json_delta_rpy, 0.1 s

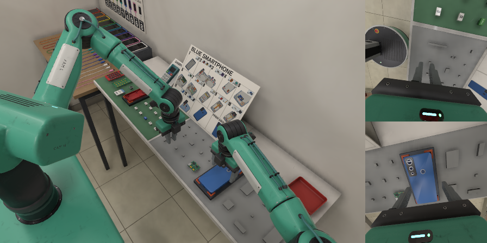R 567 -23 69, 0 0 -100, 1 -100 0, 83. L 503 220 65, -1 0 -100, 100 2 -1, 17. Base. Camera 138 -329 839, 43 55 -71, 80 -61 1

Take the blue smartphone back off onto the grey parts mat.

{"right": {"position": {"x": 0.4, "y": 4.8, "z": -9.0}}}
